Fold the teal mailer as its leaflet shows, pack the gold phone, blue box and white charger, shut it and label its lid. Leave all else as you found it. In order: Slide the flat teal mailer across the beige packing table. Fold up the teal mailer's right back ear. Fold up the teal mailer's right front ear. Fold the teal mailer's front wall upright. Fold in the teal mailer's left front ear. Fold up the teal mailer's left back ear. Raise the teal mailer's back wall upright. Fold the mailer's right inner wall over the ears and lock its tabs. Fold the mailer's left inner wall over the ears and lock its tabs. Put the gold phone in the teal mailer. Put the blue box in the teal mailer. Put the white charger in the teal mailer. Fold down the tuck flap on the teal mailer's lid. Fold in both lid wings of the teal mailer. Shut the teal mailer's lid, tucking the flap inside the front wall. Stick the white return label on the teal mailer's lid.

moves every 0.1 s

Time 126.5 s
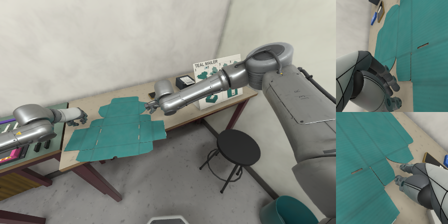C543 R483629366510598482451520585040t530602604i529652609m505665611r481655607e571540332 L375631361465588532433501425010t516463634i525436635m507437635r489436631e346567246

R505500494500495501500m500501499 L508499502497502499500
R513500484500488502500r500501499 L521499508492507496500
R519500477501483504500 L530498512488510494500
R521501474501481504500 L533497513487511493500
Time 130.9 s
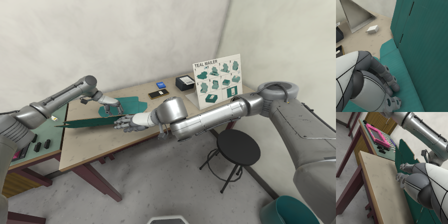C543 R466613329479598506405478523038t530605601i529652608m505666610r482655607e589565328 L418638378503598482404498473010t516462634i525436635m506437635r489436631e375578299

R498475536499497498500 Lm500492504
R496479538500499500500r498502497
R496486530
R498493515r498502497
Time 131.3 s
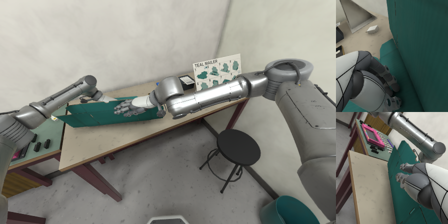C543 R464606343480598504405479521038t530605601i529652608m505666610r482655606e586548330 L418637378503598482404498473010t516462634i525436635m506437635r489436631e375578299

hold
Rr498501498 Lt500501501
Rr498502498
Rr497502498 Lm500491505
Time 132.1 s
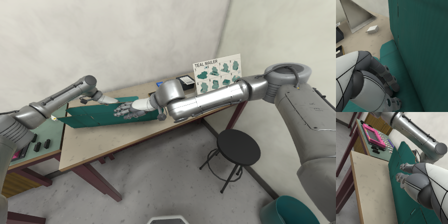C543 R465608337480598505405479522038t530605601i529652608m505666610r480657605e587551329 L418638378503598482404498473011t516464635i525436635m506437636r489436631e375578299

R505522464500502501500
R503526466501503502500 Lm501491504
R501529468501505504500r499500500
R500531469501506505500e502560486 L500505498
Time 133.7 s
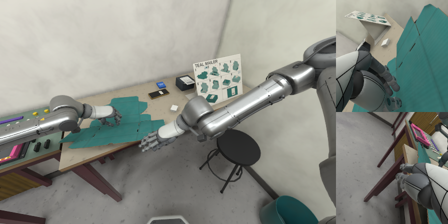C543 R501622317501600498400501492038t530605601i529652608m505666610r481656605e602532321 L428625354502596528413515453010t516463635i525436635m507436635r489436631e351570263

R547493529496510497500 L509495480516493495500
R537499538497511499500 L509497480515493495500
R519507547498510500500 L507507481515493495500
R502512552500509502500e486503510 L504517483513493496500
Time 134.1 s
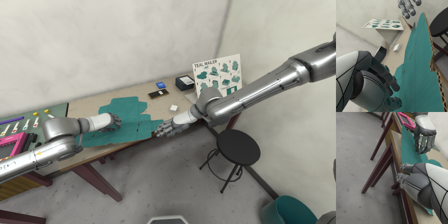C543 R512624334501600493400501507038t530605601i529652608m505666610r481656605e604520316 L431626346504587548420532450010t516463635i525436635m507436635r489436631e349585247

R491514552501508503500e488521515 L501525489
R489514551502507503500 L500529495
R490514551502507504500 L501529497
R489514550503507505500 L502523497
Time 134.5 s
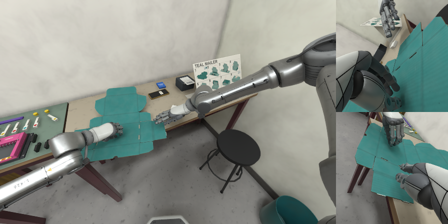C543 R508631356495600494402496517038t530605601i529652608m505666610r481656605e600530321 L431638344504586551421534449009t516462634i525436635m507436635r489436631e354599238

R489514550503507504500
R489514551503507504500e484535513 L501505498
R489515551502507505500e485537510 Lt499504501
R489514551502508505500 Lt499505501
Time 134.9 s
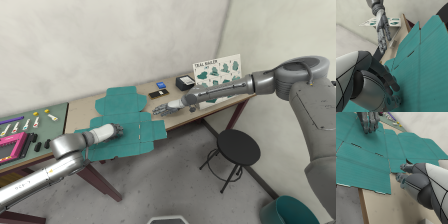C543 R502638377489599497404490526038t530605601i529652608m505666610r481656605e594546327 L431638344504585552421534449007t517459634i525436635m507436635r489436631e354600238

R489514550503508504500 Lt499506501
R491512544503506504500
R495506525502504503500 Lt499507501
Lt499507502
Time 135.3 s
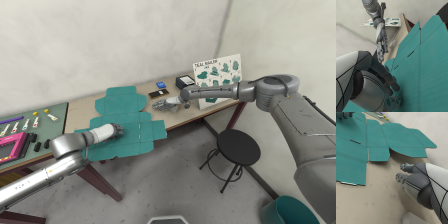C543 R499643391485599499407486533038t530605601i529652608m505666610r481656605e587560329 L431638344504586552421534449008t517460633i525436635m507436635r489436631e354600238

Lt499507502
Lt499508502
hold
Lt498509502
R500498501
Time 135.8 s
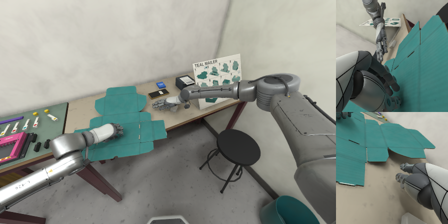C543 R499643392484599500407485533038t530605601i529652608m505666610r481656605e587559329 L431638344504585552421534449008t517460633i525436635m507436635r489436631e354600238

R499498502 L500504499t498510502
Lt498510503
hold
Lt498511503
hold
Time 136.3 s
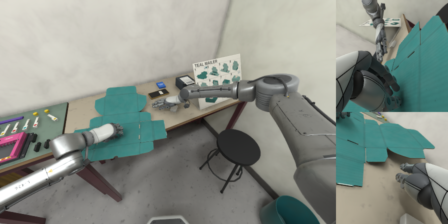C543 R498642392484599500407485533038t530605601i529652608m505666610r481656605e586560329 L431637344504585552421534449008t517460634i525436635m507436635r489436631e354600238

R490506499 Lt498512502
R474515499500499500500e474512506
R463515498e464508508 Lt498512502
R459505497e463502508 Lt498512502
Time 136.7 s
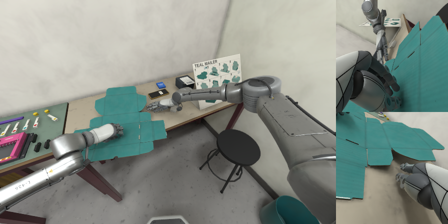C543 R487648392484599500407485533038t530605601i529652608m505666610r481656605e577563331 L431638344504585552421534449009t517461634i525436635m507436635r489436631e354601238

R462495495501499500500e469497506 Lt498513502
R467489492500497501500e478500503
R475483489499493502500m500501499
R484478486498488503500m501501498 Lt498513502
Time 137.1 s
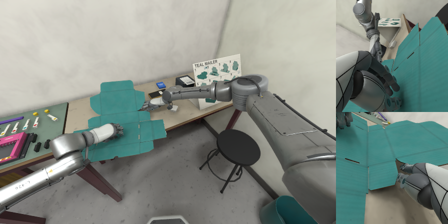C543 R474643389483599498405484526038t530605601i528651609m504666610r481656605e568562333 L431638344504585552421534449011t516463634i525436635m507436635r489436631e354600238

R492478485496484505500i501503496m500500499 Lt498513502
R497483485495482505500 Lt498511502
R500486486496481503500i502505494
R501486487498481499500m500500501 L500506499499500499500t498509502
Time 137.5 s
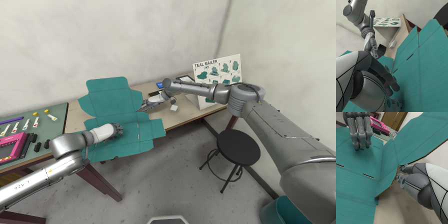C543 R473636382481597487402481501038t530604602i527650610m504666609r481656605e567569332 L431637344504585552421534449013t516465635i525436635m507436635r489436631e354600238

R502487486499481495500i503506492 Lt499508502
R503488482500481493500i503506492e481489503
R506497472500486494500i503505492e500491501 Lt499507502
R508506461500493497500i504505492e521496499
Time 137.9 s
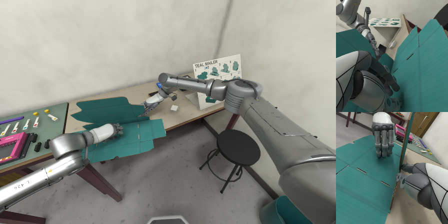C543 R475634373492598484403489480039t530605601i526654607m504666610r481656605e564566333 L431637344504586552421534449011t516464635i525436635m507436635r489436631e354600238

R505504482i505505491e509501499
R499494522500500501500i506505491e478503501
R498494537499506503500i505504492e475507501 Lt499507501
R503504529499513506500i503505491e497511499
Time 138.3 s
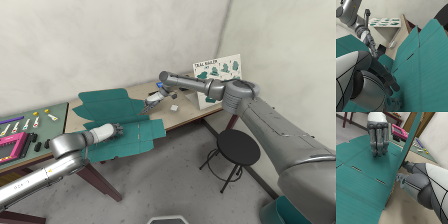C543 R475633380488598484402486486041t530605601i531658601m505666610r481656605e562567333 L431637344504586552421534449011t516463635i525436635m507436635r489436631e354600238

R512514520501517507500i502504492 Lt499507501
R519519516503517506500i501504491
R528527510507514501500i500504491
R535533505512509495500i499501496 Lt499506501
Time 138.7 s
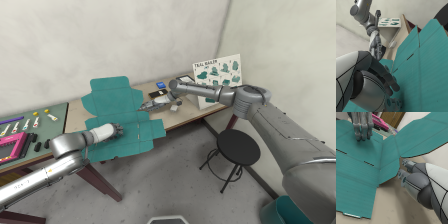C543 R483642387480598494402481507036t532611593i532661596m505666610r481656605e573571331 L431637344504586552421534449012t516465635i525436635m507436635r489436631e354600239

R529527500510505495500t498493509i498498503e524497496
R513513498505501497500t499495506i499496506e509497498 Lt499505501
R504501500502500499500t500499501 Lt499505501
hold
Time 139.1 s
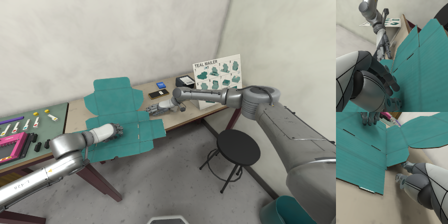C543 R488647387484599501402484508041t530604602i529657603m505666611r481656605e579571330 L431637344504586552421534449011t516464634i525436635m507436635r489436631e354600238

Lt499505501
Ri500501499 Lt499505501
R501500499 Lt499504501
R501501499i499500500
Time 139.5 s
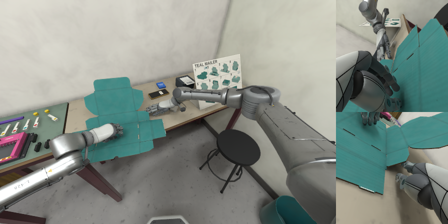C543 R488647387484599501402484508041t530604601i529657603m505666611r481656605e580570330 L431637344504586552421534449011t516464634i525436635m507436635r489436631e354600238

Ri500499501
Ri500500499
Ri501500500 Lt499504501
Ri500499500 Lt499503501
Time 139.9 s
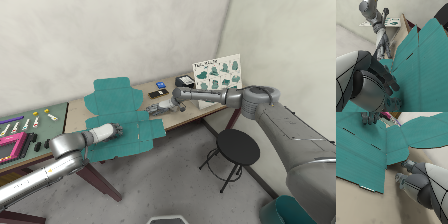C543 R489648387484599501402484508041t530604601i529656603m505666611r481656605e580571330 L431638344504586552421534449011t516464634i525436635m507436635r489436631e354600238

Ri500498502
R500493496500496497500i500499501
R498483492500491492500
R496475489500488489500
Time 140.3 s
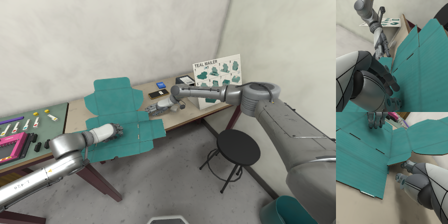C543 R488643385492600501400492499040t530604601i529654605m505666611r481656605e578567331 L431637344504586551421534449011t516464635i525436635m507436635r489436631e354600238

R496473486500487488500
R495472481501486487500e483469506 Lt500502500
R492472474502487486500e483464505
R488476469502491487500e483468504
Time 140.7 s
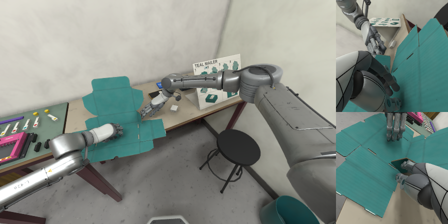C543 R486632376511599503403512481039t530604601i529654605m503664612r481656605e572553333 L431637344504586551421534449011t516463634i525436635m507436635r489436631e354600238

R484481467501496489500i501501499m501501498e482470502
R478489470501499493500m502501498
R473497475500500497500
R471504485500500499500m501502498
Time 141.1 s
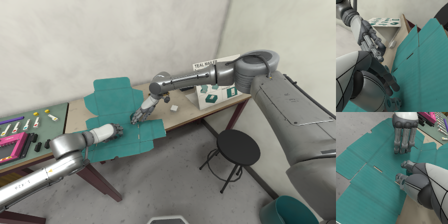C543 R476629365520598504404521479040t530604601i529655604m505665610r481656606e565544334 L431638344504586552421534449011t516463634i525436635m507436635r489436631e354600239

R471509497m500501499 Lt500502501
R473515509 Lt500501501
R477520517
R485517515e474517499 Lt500501501
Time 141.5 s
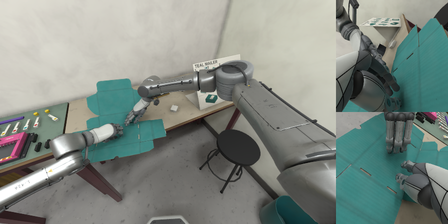C543 R465635369521598504404521479040t530604601i529655604m505666610r481656606e552551334 L431638344504586551421534449010t516463634i525436635m507436635r489436631e354600239

R493507507r499501499e487506499
R507495496
R522484485
R532479484r500500499
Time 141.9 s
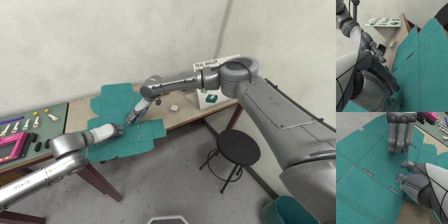C543 R470632366520598505404521479040t530604601i529655604m505666610r480657604e555549335 L431637344504586551421534449010t516462634i525436635m507436635r489436631e354600239

R535481489499500501500r500499501
R538487502498500502500e535492497 L502506500
R541494517498500504500e534502496 L501508500
R548500518498503507500r499497503e543510494 L500499501498500500500t499504501
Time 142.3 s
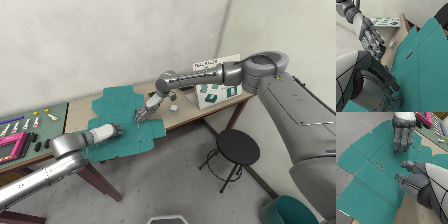C543 R485627369514599504403515479040t530604601i529655604m505666610r482659603e571545334 L431638344504586551421534449008t517460634i525436635m507436635r489436631e354600239

R555505508497506511500r499496504e558514488 L498483505494501500500
R542504500498506509500 L497476510489502501500
R516500497499502503500r500501500 L495482511486502502500t500500499
R498499498500500499500 L491492511484502502500t500498499
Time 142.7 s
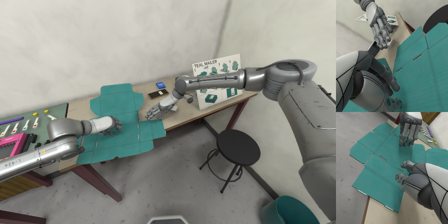C543 R497629369505600501401505484040t530604601i529655604m505666610r481657605e587548329 L428632347503593536419523446012t516464635i525436635m507436635r489436631e348584249

R495499499 L490494512484502502500
L492492512485502502500
L494491512485502502500
L495492511485503502500
